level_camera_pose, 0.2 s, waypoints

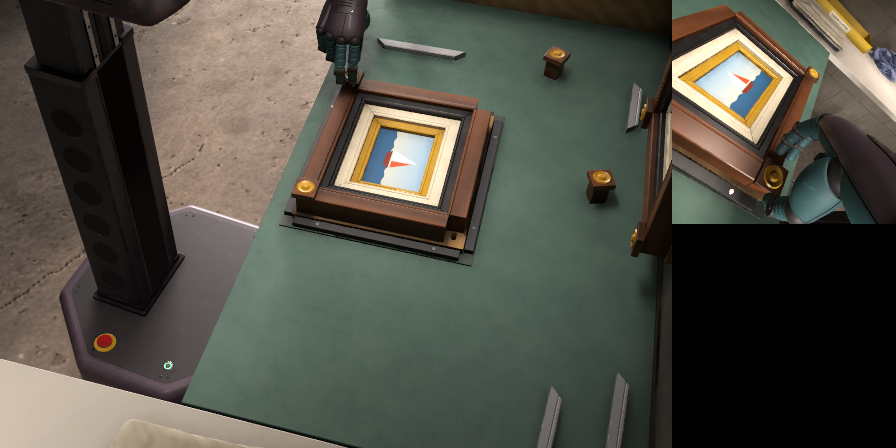R 30 961 1192, 1 100 1, -24 1 -97, 45, tips 15 17 124, 23 76 125, 6 77 125, -10 40 63, -21 39 57. Base. Camera 1043, 0 75 66, 100 0 0
R508740548501600501476501403045t500500500i500500500m500500500r500500500l500500500 B500500500

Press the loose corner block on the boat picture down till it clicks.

R509739552501600501476501403044t500501500i500501500m500499500r500500502l500500501
